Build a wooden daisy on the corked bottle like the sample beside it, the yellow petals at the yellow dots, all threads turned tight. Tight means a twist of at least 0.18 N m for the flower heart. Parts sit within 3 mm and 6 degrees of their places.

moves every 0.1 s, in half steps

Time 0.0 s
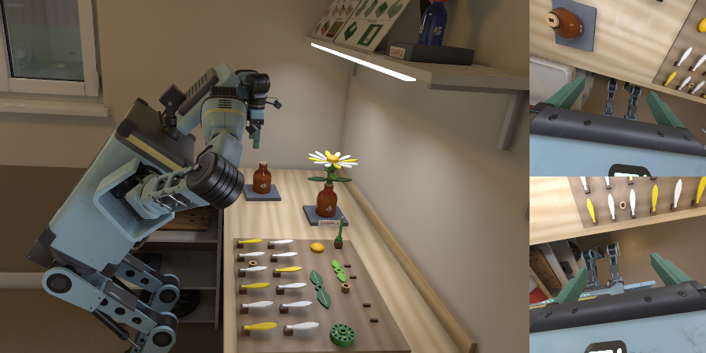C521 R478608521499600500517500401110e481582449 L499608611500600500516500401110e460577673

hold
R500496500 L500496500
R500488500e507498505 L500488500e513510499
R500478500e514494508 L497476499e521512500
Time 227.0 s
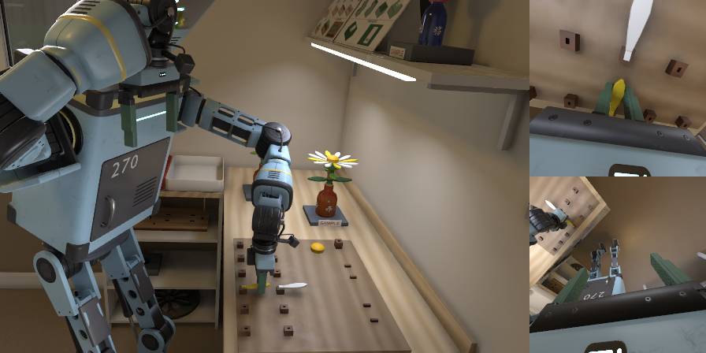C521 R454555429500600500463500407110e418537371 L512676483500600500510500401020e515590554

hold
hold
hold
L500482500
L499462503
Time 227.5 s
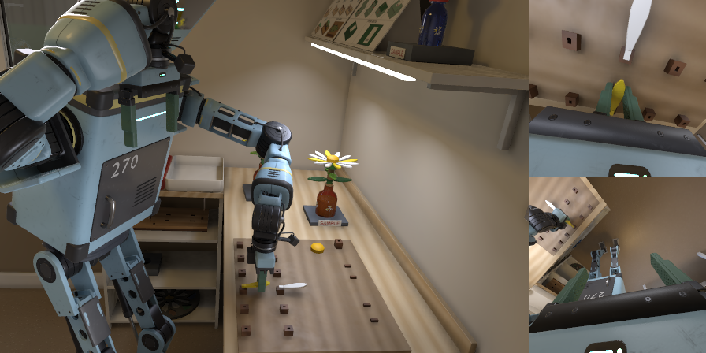C521 R454555429500600500463500407110e418537371 L512674483500600500510500401019e515589554

L500436507500498500500e510460517
L499422519500496500500e513450530
L500418551500488500500e509450562
L497430590501478502500e501456597
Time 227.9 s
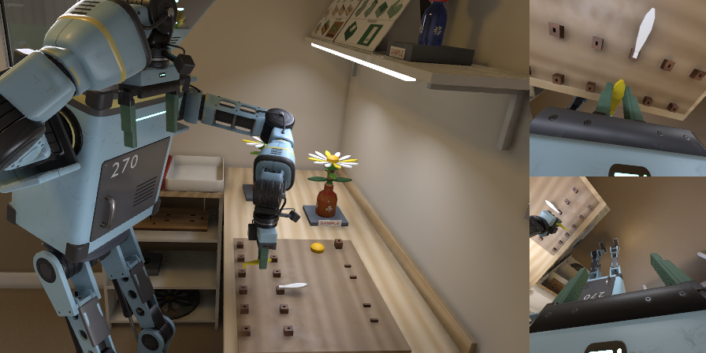C521 R454555429500600500462500407110e418537371 L512658491501600500516500401019e517580562

L497438613500472500500e491458619
L496446623501470502500e479464626
L494448624501468502500e465468627
L496448623501468502500e452468628
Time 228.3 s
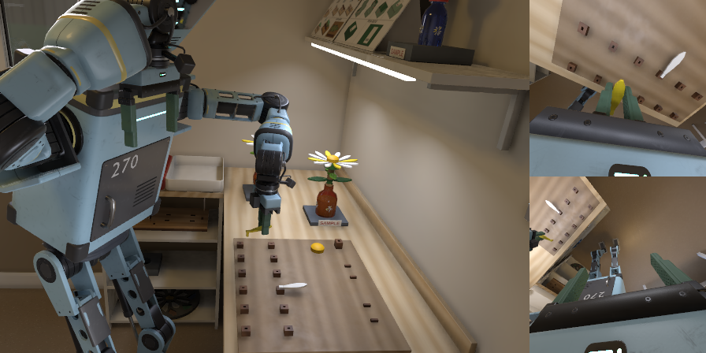C521 R454555429500600500463500407110e418537371 L512646517500600499538499408019e513572588

L496450623503470501500
L494452624503470501500
L494452624500470500500
L497454625500470500500
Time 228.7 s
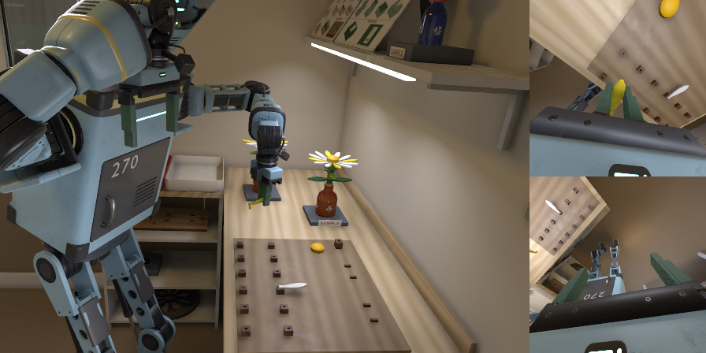C521 R454555429500600500463500407110e418537371 L511635544500600499558499418019e497567615

L497456625503470501500
L497456625503468501500
L496456623501468502500
L497458625500470500500
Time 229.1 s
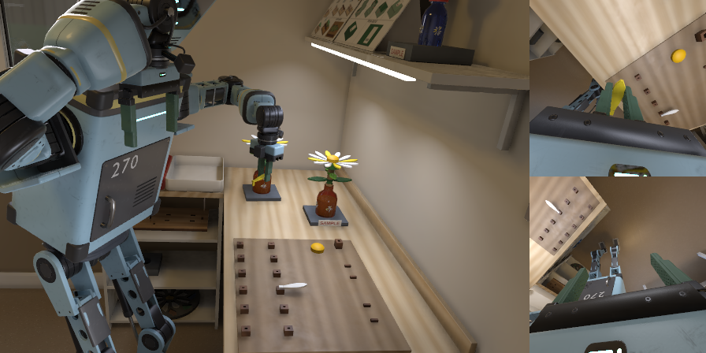C521 R454555429500600500463500407110e418537371 L511627567500600500573500432019e473566634

L495460626502470499500e386514543
L496462628503468501500
L498466627501470502500
L498468627501470502500
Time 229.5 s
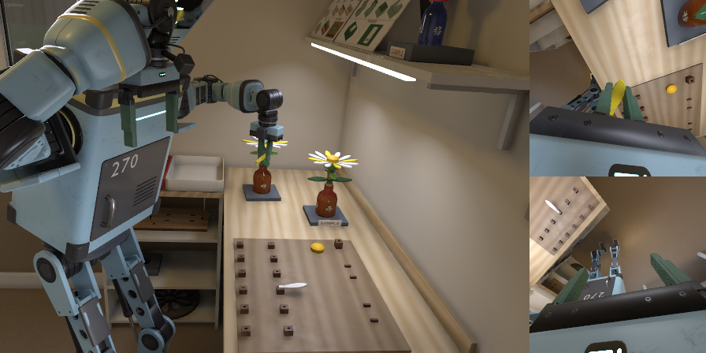C521 R454555429500600500463500407110e418537371 L511618598500600500588500452019e450569642

L497468629502468499500e430514506
L497470629502468499500e444514503
L497474629503470501500e457500502
L498476631503468501500e466482501
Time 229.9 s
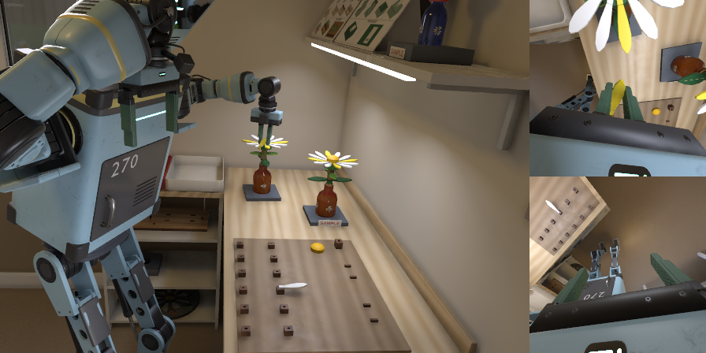C521 R454555429500600500463500407110e418537371 L510611626500600500597500474019e437571643

L496482632503468501500e479482500
L499486633502468499500e488490500
L499490633502468499500e503494501
L499498633503470501500e512494500
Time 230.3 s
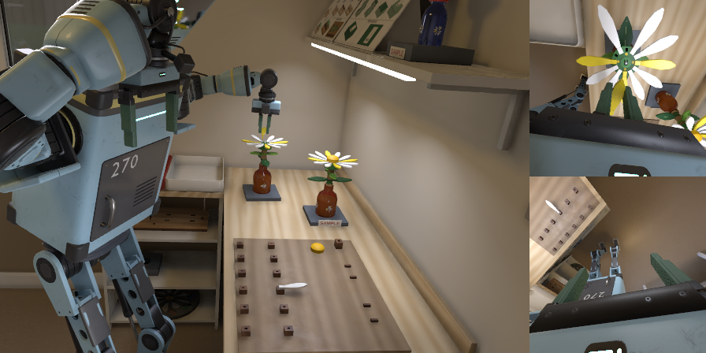C521 R454555429500600500463500407110e418537371 L509609655500600499600500498019e434568643

L500506627504472500500e523494500
L501516616503474498500e533494501
L501530585502480499500e528498500
L502542555503488501500e523504500
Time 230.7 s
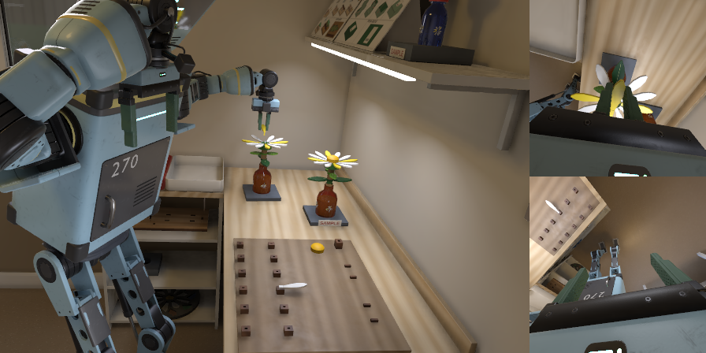C521 R454555429500600500463500407110e418537371 L509613676500600500599500515019e439567643

L505534525
L504520507502498499500
hold
hold
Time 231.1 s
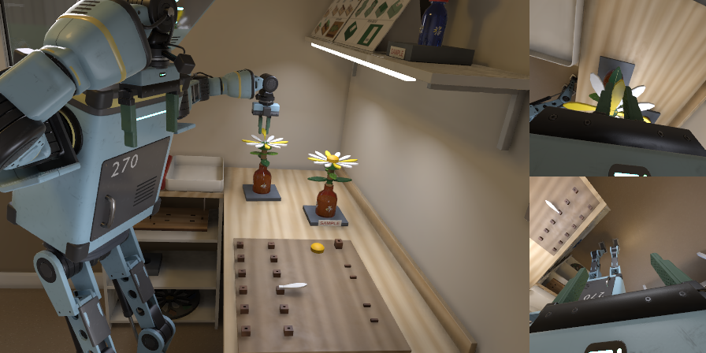C521 R454555429500600500463500407110e418537371 L509617678500600501599500516019e440568643

hold
hold
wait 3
L500510500500502500500
L498520501
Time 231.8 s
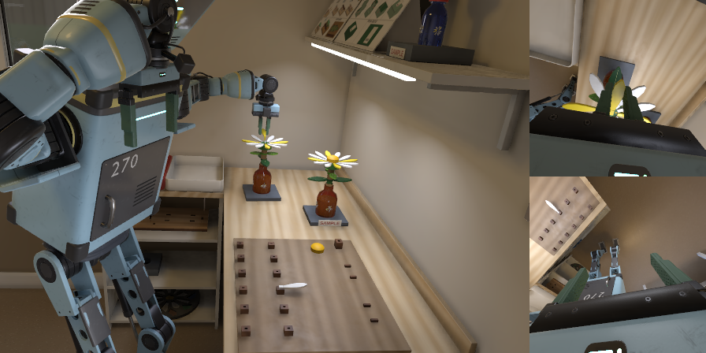C521 R454555429500600500463500407110e418537371 L509619678500600501599500516019e440568643

L498524501
L498524501
L498522501
L500516500
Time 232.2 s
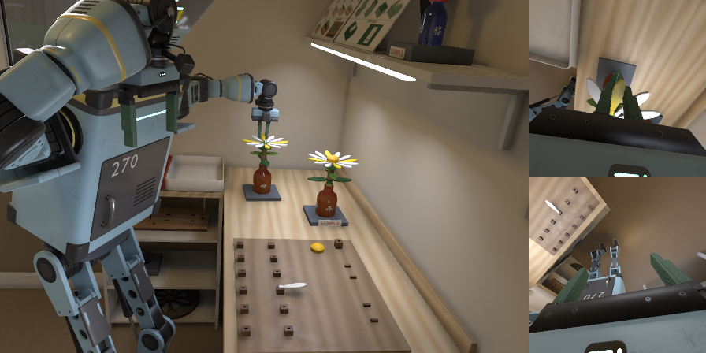C521 R454555429500600500463500407110e418537371 L509623678500600501599500515019e440569643

L500508500
hold
hold
L500502500501500502510
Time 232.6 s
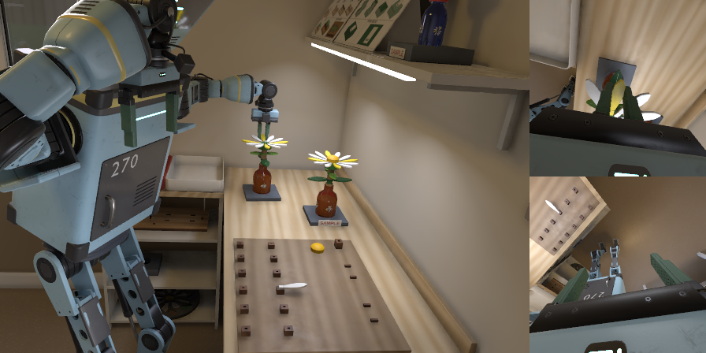C521 R454555429500600500463500407110e418537371 L509624678500600501599500515019e440569643

L500502500501500502507
hold
hold
L500498500
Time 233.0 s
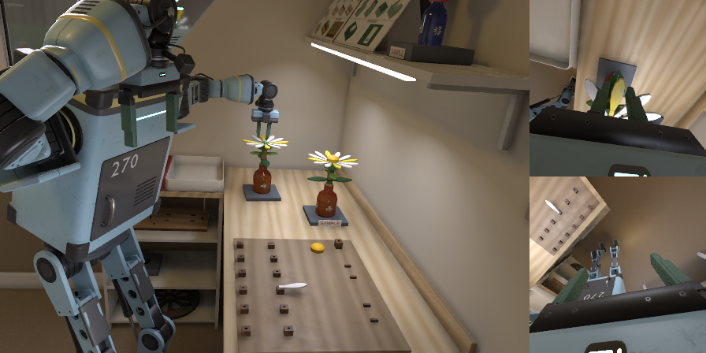C521 R454555429500600500463500407110e418537371 L509624678499600501599500515027e440569643

L500486500
L501468497
L504452479500506500500
L508442451500512500500
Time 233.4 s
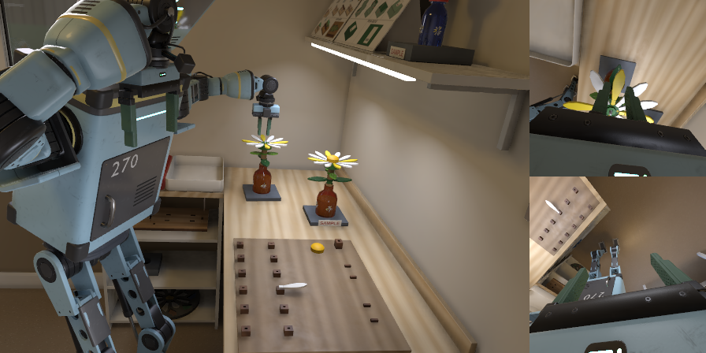C521 R454555429500600500463500407110e418537371 L510617675500600501599500512026e440568643

L513456420500518500500
L518480392498524501508e488506500
L522500376498530501500e497510499
L521508374498530501500e504506500
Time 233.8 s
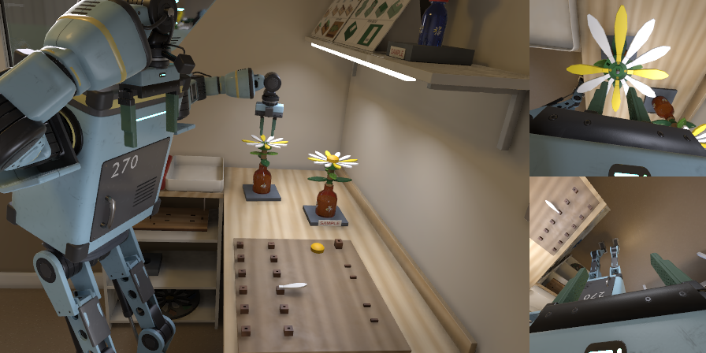C521 R454555429500600500463500407110e418538371 L513612655499600501600501497034e437568643

L521514374497530499500e512502500
L521518374497530499500e521500500
L521524374498530501500e536500498
L521526374498530501500e546498496
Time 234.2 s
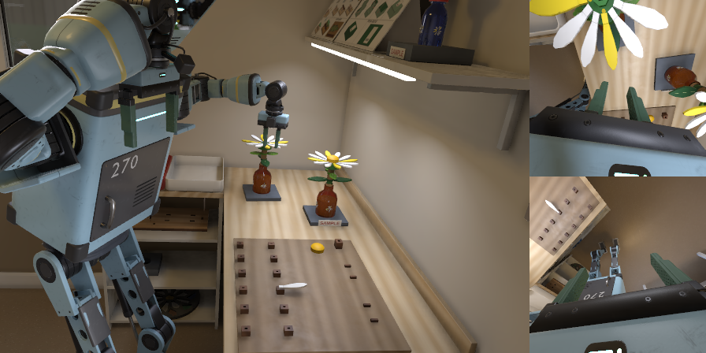C521 R454555429500600500463500407110e418538371 L517617625499600501596501472034e441568643

L522526376497530499500e553496495
L520528377497530499500e562496491
L520532379498530501500
L521534378498530501500
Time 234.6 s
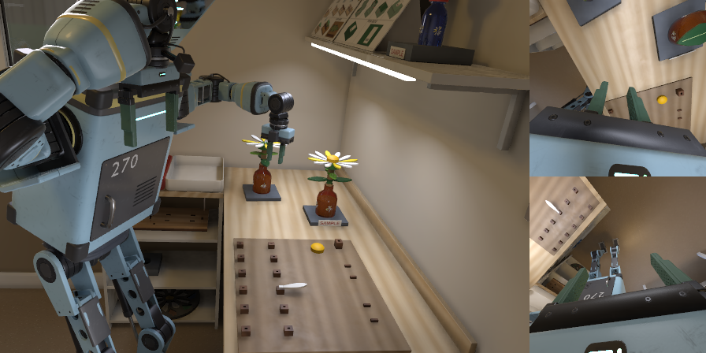C521 R454555429500600500463500407110e418537371 L521623598499600501587501451034e455567641

L521534378498530501500
L521534378499530498500
L521538381499530498500
L521538381497530499500
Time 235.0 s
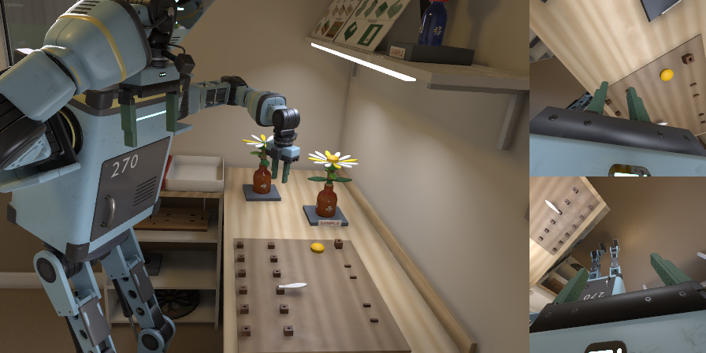C521 R454555429500600500463500407110e418537371 L525631572500600501574501433034e475566633

L521538381498530501500
L521540381500528500500e598504426
L522540383499528498500
L521540381499530498500
